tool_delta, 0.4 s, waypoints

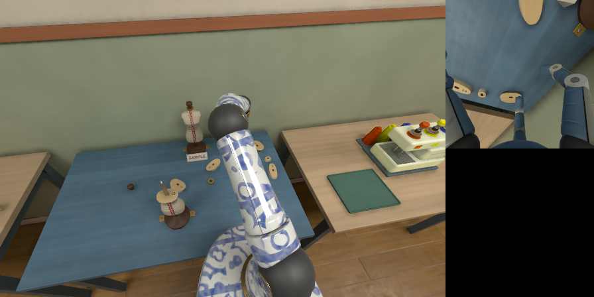R 71 699 638, -2 100 8, -17 -8 98, 121, tips 0 -111 127, 41 23 147, -41 23 147. Base. Camera 803, 0 76 66, 100 0 0

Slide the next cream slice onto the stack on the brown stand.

R356527556509502453499t500500500i501500501m500500500 B500500500
